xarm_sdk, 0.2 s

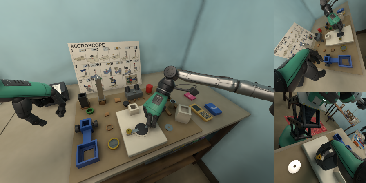R 435 -183 55, 0 -1 -100, -60 80 -1, 11, tips 14 34 124, 25 59 125, 8 61 126, -10 42 56, -22 41 51. L 431 161 186, 0 0 -100, -66 75 0, 28, tips 15 -25 124, 24 -68 125, 7 -68 125, -10 -40 66, -22 -39 59. Base. Head -14 26. Camera 183 -23 441, 76 -22 -61, -24 -97 5
right.set_servo_cartesian([434.8, -183.4, 55.1, -179.5, -0.1, -142.8])
right.set_gripper_position(99)
right.move_thumb(13.7, 34.0, 124.0)
right.move_index(24.9, 58.9, 125.2)
right.move_middle(7.6, 61.4, 125.7)
right.move_ring(-9.9, 41.9, 56.5)
right.move_little(-21.7, 41.3, 51.1)
left.set_servo_cartesian([430.7, 161.5, 185.6, 179.7, 0.1, -138.7])
left.set_gripper_position(245)
left.move_thumb(15.2, -25.4, 124.2)
left.move_index(24.2, -68.0, 125.1)
left.move_middle(6.6, -68.2, 124.9)
left.move_ring(-10.0, -39.9, 65.9)
left.move_little(-21.7, -39.5, 59.3)
base.move(0.0, 0.0, 0.0)
head.move(-14.3, 25.9)

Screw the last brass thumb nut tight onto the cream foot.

right.set_servo_cartesian([435.7, -184.4, 55.7, -179.5, 0.6, -155.8])
right.set_gripper_position(0)
right.move_thumb(19.7, 62.8, 111.9)
right.move_index(21.3, 45.4, 120.0)
right.move_middle(5.6, 43.8, 117.4)
right.move_ring(-10.7, 42.3, 56.0)
right.move_little(-21.4, 41.2, 51.2)
left.set_servo_cartesian([430.6, 161.4, 185.6, 179.7, 0.1, -138.7])
left.set_gripper_position(248)
left.move_thumb(15.0, -25.5, 124.2)
left.move_ring(-10.0, -39.9, 65.5)
left.move_little(-20.9, -38.9, 59.6)
base.move(0.0, -0.3, 0.0)
head.move(-14.2, 25.9)
